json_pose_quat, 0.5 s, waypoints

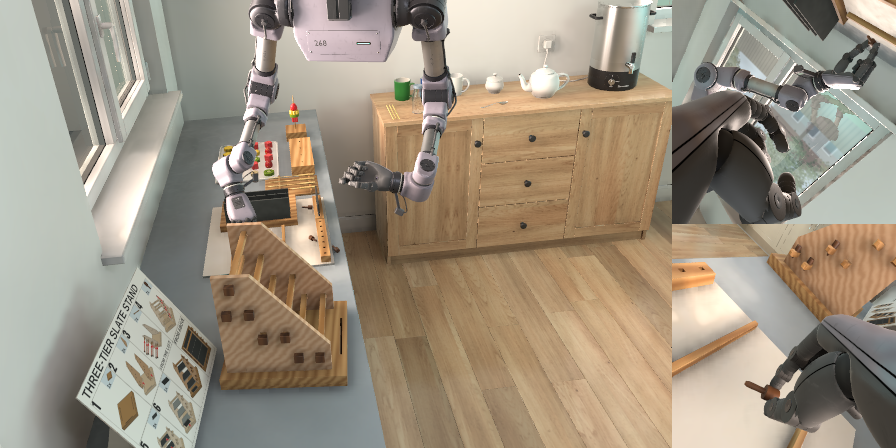R 231 -288 70, 0 4 -100, 80 60 3, 4, tips 16 30 125, 21 54 126, 5 45 63, -12 43 56, -28 40 51. L 212 17 270, 73 -62 30, 64 77 2, 11, tips 15 -28 108, 22 -65 110, 5 -43 74, -11 -40 66, -27 -38 59. Base. Camera 1806 447 1083, -83 -24 -50, -25 97 -6
{"right": {"position": [0.231, -0.288, 0.070], "rotation": [0.010, -0.447, -0.894, -0.020], "gripper": 0.004, "thumb": [0.016, 0.030, 0.125], "index": [0.021, 0.054, 0.126], "middle": [0.005, 0.045, 0.063], "ring": [-0.012, 0.043, 0.056], "little": [-0.028, 0.040, 0.051]}, "left": {"position": [0.212, 0.017, 0.270], "rotation": [0.759, 0.211, 0.554, -0.269], "gripper": 0.011, "thumb": [0.015, -0.028, 0.108], "index": [0.022, -0.065, 0.110], "middle": [0.005, -0.043, 0.074], "ring": [-0.011, -0.040, 0.066], "little": [-0.027, -0.038, 0.059]}, "base": [0.000, 0.000, 0.000]}

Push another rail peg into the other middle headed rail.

{"right": {"position": [0.231, -0.287, 0.035], "gripper": 0.000, "thumb": [0.018, 0.041, 0.123], "index": [0.020, 0.045, 0.122], "little": [-0.027, 0.040, 0.051]}, "left": {"thumb": [0.015, -0.028, 0.109]}}
